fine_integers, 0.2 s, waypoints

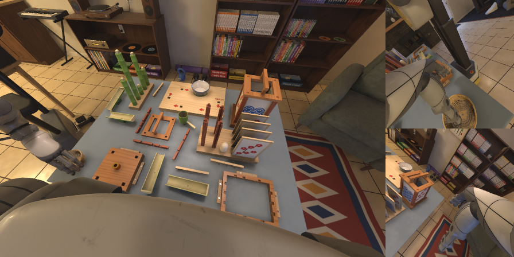R 472 -438 416, 0 0 -100, 99 17 0, 104, tips 9 -10 133, 25 112 135, 6 113 135, -11 113 131. L 194 561 89, -8 2 -100, 28 96 0, 104, tips 8 12 132, 25 -114 134, 6 -115 135, -11 -116 130. Base. Head 12 55. Camera 122 15 599, 56 12 -82, 21 -98 0
47166,-43824,41604,-20186,-24030,-21,10370,874,-1010,13303,2487,11234,13489,649,11274,13531,-1136,11319,13131,19365,56139,8932,-4399,-30307,-179,10370,850,1219,13203,2494,-11397,13432,648,-11489,13463,-1143,-11550,13046,0,0,0,2082,9605

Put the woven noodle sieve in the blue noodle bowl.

47166,-43824,41609,-20187,-24029,-19,10370,877,-993,13308,2491,11221,13493,655,11266,13535,-1140,11305,13136,19583,56468,8892,-2728,-30486,-97,10370,867,1244,13198,2489,-11408,13432,654,-11507,13460,-1138,-11569,13041,0,2,-2,2098,9602
